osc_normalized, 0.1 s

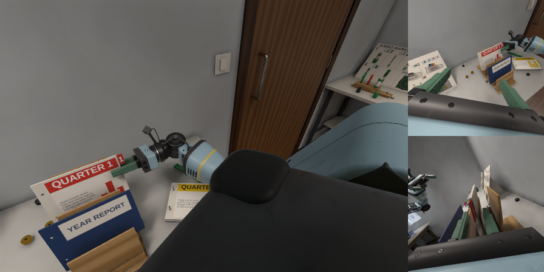R 557 -208 183, 33 94 0, 89 -31 -32, 30. L 445 185 383, 60 -64 -48, -80 -52 -29, 110. Base. Head -53 38. Camera 107 -68 621, 48 -62 -62, -79 -61 0

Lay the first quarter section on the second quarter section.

[0.000, 0.000, 0.000, 0.000, 0.000, 0.000, 0.99, 0.000, 0.000, 0.000, 0.000, 0.000, 0.000, -1.00, 0.000, 0.000, 0.000, 0.000, 0.000]
